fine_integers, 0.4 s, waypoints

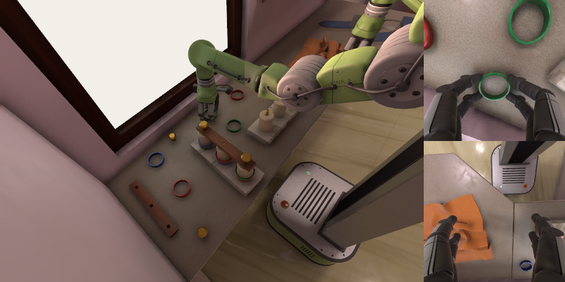R 233 -202 138, 0 0 -100, 0 100 0, 126, tips 18 -74 147, 18 74 147, -18 74 147, -18 -74 147. L 540 237 15, 1 0 -100, -51 86 0, 41, tips 19 29 146, 18 -28 146, -18 -29 146, -18 29 146. Base. Camera 111 602 603, 45 -37 -81, -72 -69 -9
23300,-20211,13792,-1,-31398,-3,12610,1842,-7384,14667,1842,7366,14673,-1842,7365,14673,-1842,-7366,14673,54006,23662,1471,-8229,30206,20,4101,1882,2869,14582,1842,-2833,14600,-1842,-2858,14586,-1842,2866,14595,0,0,0

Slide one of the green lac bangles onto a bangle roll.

23310,-20207,13790,-1,-31393,-4,12610,1842,-7381,14668,1842,7362,14675,-1842,7362,14675,-1842,-7362,14674,52472,22043,4386,-8505,30154,15,2601,1824,1638,14279,1842,-1009,14096,-1842,-1158,14086,-1842,1055,14092,0,1,0
